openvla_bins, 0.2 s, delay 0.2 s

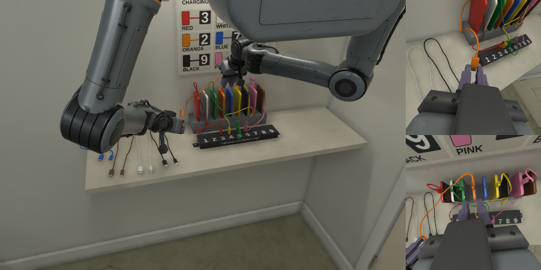R 96 -205 1214, -19 42 89, 94 -17 29, 21. L -87 -22 1123, 31 13 94, 93 13 -33, 15. Base. Camera 1514, 1 -83 -56

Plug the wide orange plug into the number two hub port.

109 138 103 129 108 112 58 127 119 125 155 137 124 0 128 128 128
